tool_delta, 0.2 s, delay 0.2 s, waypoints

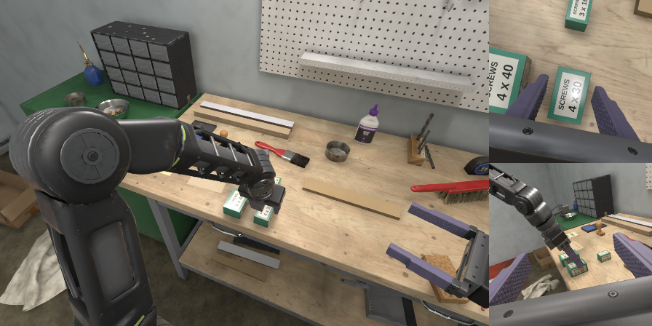R 310 445 277, -75 7 66, 66 0 75, 110. L 62 633 476, 15 93 35, 92 1 -40, 59. Camera 684, 0 69 72, 100 0 0

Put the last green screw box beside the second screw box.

R500500500500500500500 L580492490500500500497
